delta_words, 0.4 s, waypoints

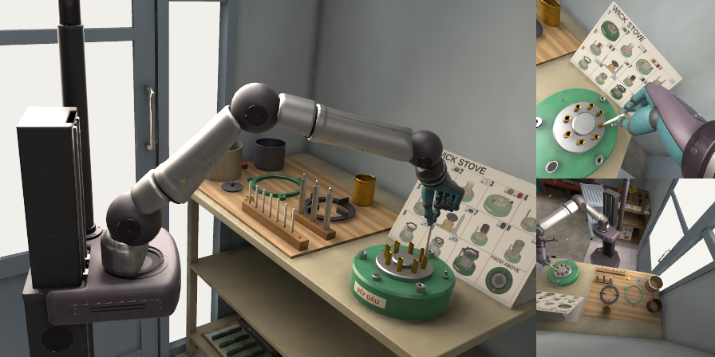R 418 559 1214, 4 100 4, 72 -6 70, 0, tips 15 38 124, 17 55 125, 7 45 63, -10 43 56, -22 42 51. Base. Camera 776, 2 37 93, 100 -6 0

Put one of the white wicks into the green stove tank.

R left 2 down 32t501511496i501490496m500500500r501499500l500500500
